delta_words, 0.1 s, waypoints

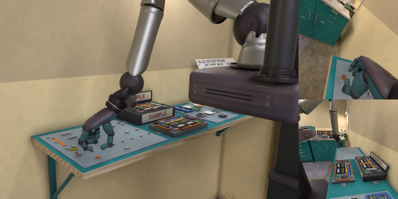R -152 334 775, 0 100 -1, -94 0 -33, 11, tips 17 28 107, 17 66 108, 7 44 74, -10 40 66, -21 39 59. Base. Camera 355, 1 21 98, 100 -3 0

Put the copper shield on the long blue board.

R down 18 close 1t500500500i500500500m500500500r500500500l500500500 B500500500
